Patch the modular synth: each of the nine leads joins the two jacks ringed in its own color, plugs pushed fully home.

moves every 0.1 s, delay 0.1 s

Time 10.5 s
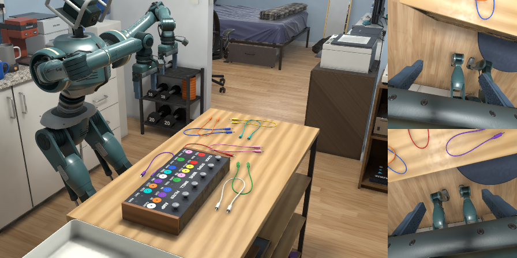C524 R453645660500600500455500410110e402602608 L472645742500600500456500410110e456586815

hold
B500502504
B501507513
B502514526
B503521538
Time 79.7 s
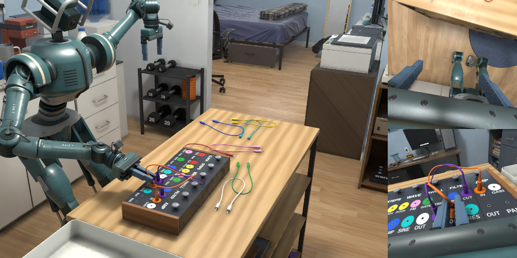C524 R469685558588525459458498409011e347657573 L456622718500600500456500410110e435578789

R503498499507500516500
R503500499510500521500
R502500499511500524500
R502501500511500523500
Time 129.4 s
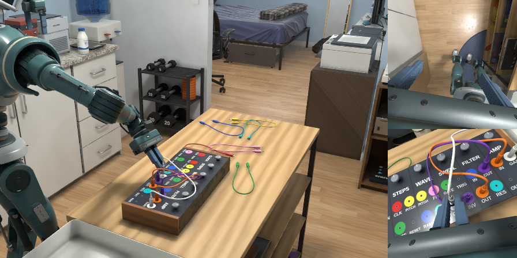C524 R476683574555572457439499420010e441609531 L336592706500600500575500434110e261548705

R500507500
R501507500500500501500
R501507500
R500508500501500501500
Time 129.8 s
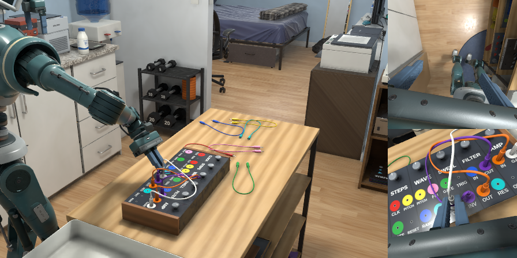C524 R476685574555572457440499420010e441610532 L335592706500600500575500434110e261548705

R500509499
R500510500502500502500
R500511500
R500512500
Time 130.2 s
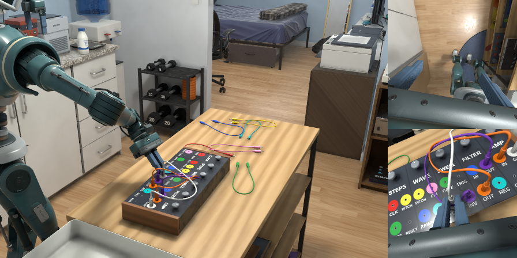C524 R476686574555572457439499421010e441611532 L335592706500600500575500434110e261548705

R500515500502499503500
R500516499502499504500
R500515499
R500517499503500504500
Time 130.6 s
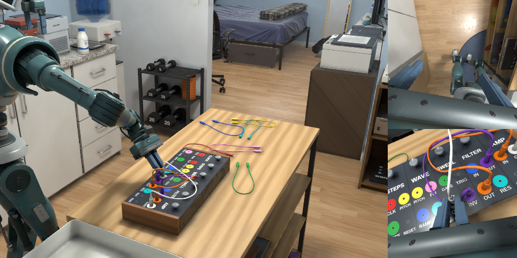C524 R476688574555572457439499420010e441612532 L335592706500600500575500434110e261548705

R500518499
R502501500500500500500
hold
hold
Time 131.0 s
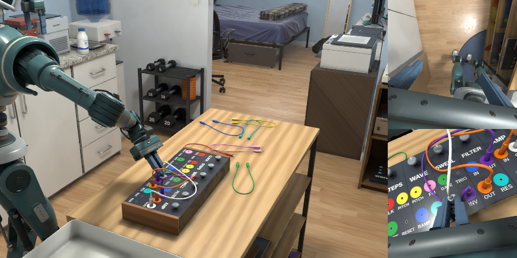C524 R476689574555572457439499421010e441613533 L335592706500600500575500434110e261548705

hold
hold
hold
hold
R502502499501500501500
